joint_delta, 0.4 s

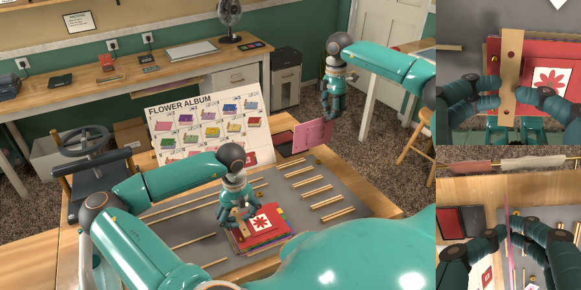R joints 101 67 -72 67 -82 100 24, 566 -351 1077, 1 0 -100, -100 2 -1, 0, tips 0 -8 145, 12 7 146, -12 7 146. L joints 91 49 -69 117 -90 89 -3, 380 66 953, 1 -4 -100, 0 -100 4, 13, tips 0 16 129, 12 -15 131, -12 -15 130. Torso joints 470. Base. Camera -157 262 1638, 78 -23 -59, -35 -93 -10

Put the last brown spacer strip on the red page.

Rt500521487i500483491m500481490 L493516502518500498502498t500499500i500501499m500501500 B500500500
